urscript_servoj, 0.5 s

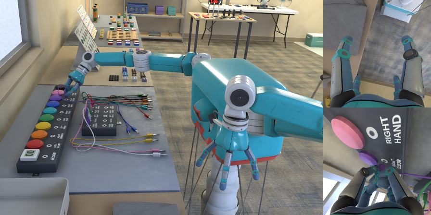R joints 73 56 -69 21 136 -60 -152, 686 -517 855, 59 38 -71, -47 88 8, 8, tips 0 -2 123, -12 0 96, 0 19 126, 17 0 76. L joints 94 129 -68 131 -59 100 -94, 234 459 1025, 0 0 -100, -50 -86 0, 126, tips 0 73 123, 73 0 123, 0 -73 123, -73 0 123. Torso joints 341. Base. Camera 577 1105 1506, -22 -89 -41, -98 21 6
servoj([1.2658, 0.9838, -1.2126, 0.3621, 2.3702, -1.0554, -2.6450]) # right
rq_move(240) # right
set_thumb([0.000, -0.002, 0.123]) # right
set_index([-0.012, 0.000, 0.096]) # right
set_middle([0.000, 0.019, 0.126]) # right
set_ring([0.017, 0.000, 0.076]) # right
servoj([1.6440, 2.2546, -1.1824, 2.2900, -1.0238, 1.7413, -1.6359]) # left
rq_move(0) # left
set_thumb([0.000, 0.073, 0.123]) # left
set_index([0.073, 0.000, 0.123]) # left
set_middle([0.000, -0.073, 0.123]) # left
set_ring([-0.073, 0.000, 0.123]) # left
set_torso([0.341])
set_base([0.000, 0.000, 0.0000])

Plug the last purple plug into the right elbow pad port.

servoj([1.2571, 0.9028, -1.1868, 0.1932, 2.3816, -1.1034, -2.7410]) # right
rq_move(255) # right
set_thumb([0.000, 0.016, 0.109]) # right
set_index([-0.018, 0.000, 0.084]) # right
set_middle([0.000, -0.009, 0.110]) # right
set_ring([0.017, 0.000, 0.080]) # right
servoj([1.6447, 2.2454, -1.1760, 2.2891, -1.0214, 1.7457, -1.6254]) # left
